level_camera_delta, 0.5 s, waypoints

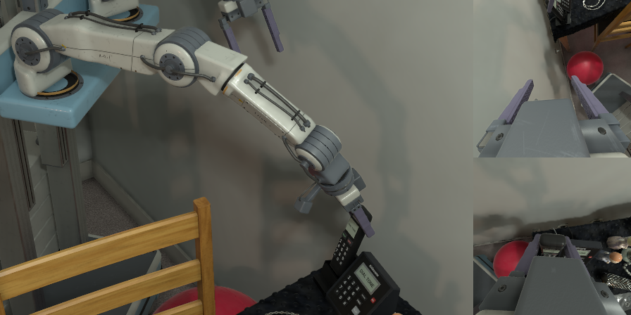R 276 927 1083, 46 87 19, 38 0 -92, 46. L 70 696 1347, 38 91 -14, -85 28 -45, 80. Camera 1085, 2 58 81, 100 -3 0

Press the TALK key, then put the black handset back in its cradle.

R496516499501500500490 L500500500500500500500
